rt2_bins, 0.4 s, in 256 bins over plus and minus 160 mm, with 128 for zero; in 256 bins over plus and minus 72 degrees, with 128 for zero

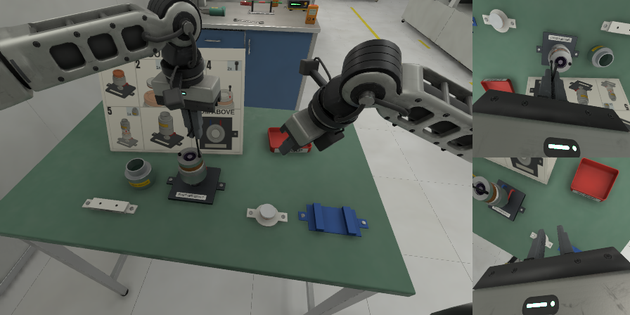R 413 -195 182, 40 15 -91, 37 -93 1, 24. L 485 -4 193, 1 0 -100, 44 90 0, 3. Base. Head -12 47. Camera 118 -16 494, 67 -14 -73, -21 -98 0

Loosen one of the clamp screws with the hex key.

0 128 128 128 128 128 128 199 128 128 128 128 128 218 255 128 128 128 128 128
